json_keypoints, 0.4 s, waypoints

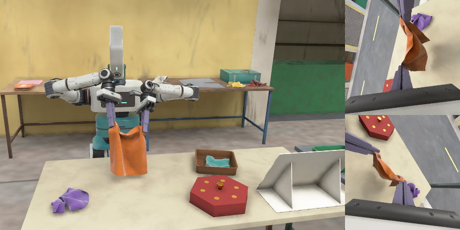R 574 -57 1104, 59 6 -80, 62 -67 41, 2. L 573 96 1065, 70 -17 -69, -70 -36 -62, 2. Base. Camera 2008 -117 1606, -93 23 -30, 23 97 4
{"right": {"points": [502.7, -64.1, 1200.5, 566.8, -49.7, 1099.5, 580.4, -64.2, 1108.4]}, "left": {"points": [489.0, 116.3, 1148.0, 565.8, 92.3, 1058.2, 581.0, 100.3, 1071.8]}, "base": [0.0, 0.0, 0.000]}

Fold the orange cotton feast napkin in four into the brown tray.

{"right": {"points": [498.8, -72.1, 1189.6, 562.4, -57.9, 1088.4, 577.5, -66.2, 1098.6]}, "left": {"points": [492.0, 123.1, 1160.4, 560.8, 101.2, 1063.7, 579.5, 106.7, 1079.0]}}
